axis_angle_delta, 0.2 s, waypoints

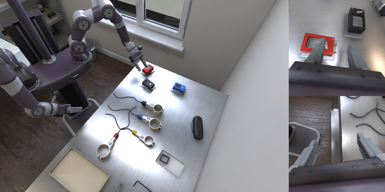R 354 -61 947, -3 68 -73, 87 38 32, 94. L 343 505 896, 75 2 -66, 3 -100 1, 55. Base. Camera 1014 -99 1798, -42 39 -82, 68 74 0

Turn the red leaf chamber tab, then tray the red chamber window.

right position: 0.0 0.0 0.0; rotation: 0.69 -0.72 -0.04 0.1
left position: 0.3 1.1 0.7; rotation: -0.71 -0.05 -0.71 0.1
